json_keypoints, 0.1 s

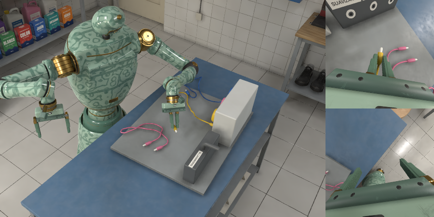R 418 -429 986, 19 -6 -98, -34 -94 -1, 110. L 560 130 840, 54 -26 -80, -37 -93 6, 14. Base. Camera 1523 -707 2057, -60 47 -65, 59 81 4
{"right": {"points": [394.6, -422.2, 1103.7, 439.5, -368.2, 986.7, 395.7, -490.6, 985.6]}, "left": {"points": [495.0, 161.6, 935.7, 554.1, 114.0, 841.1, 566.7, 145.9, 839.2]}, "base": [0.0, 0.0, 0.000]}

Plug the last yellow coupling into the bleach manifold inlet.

{"right": {"points": [394.6, -422.2, 1103.6, 439.6, -368.2, 986.7, 395.7, -490.6, 985.5]}, "left": {"points": [522.2, 127.2, 941.1, 588.8, 91.3, 847.4, 593.2, 111.1, 845.2]}}
